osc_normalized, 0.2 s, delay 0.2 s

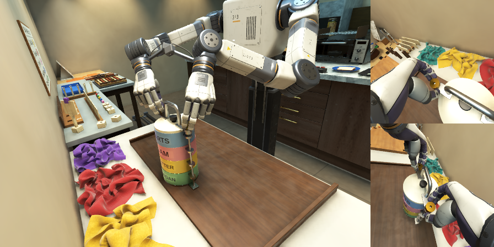R 668 15 251, -20 19 -96, 71 71 0, 28, tips 15 25 124, 24 68 126, 6 68 125, -10 40 65, -21 39 59. L 692 180 252, 19 -19 -96, -71 -70 0, 27, tips 15 -26 124, 24 -67 125, 7 -69 125, -10 -41 57, -22 -42 51. Base. Camera 1019 556 488, -58 -69 -43, -73 68 -10

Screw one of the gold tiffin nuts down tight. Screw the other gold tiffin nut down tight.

[0.003, -0.001, 0.000, 0.001, 0.001, -0.012, 0.61, -0.001, 0.057, 0.000, 0.000, -0.038, 0.000, 0.000, -0.031, 0.000, 0.000, 0.000, 0.000, 0.000, 0.000, 0.000, -0.002, 0.001, 0.001, -0.011, 0.007, -0.012, 0.52, -0.001, -0.026, 0.000, -0.006, -0.003, -0.001, 0.000, 0.022, -0.005, 0.001, 0.007, 0.055, 0.003, 0.016, 0.047, 0.000, 0.000, 0.000]
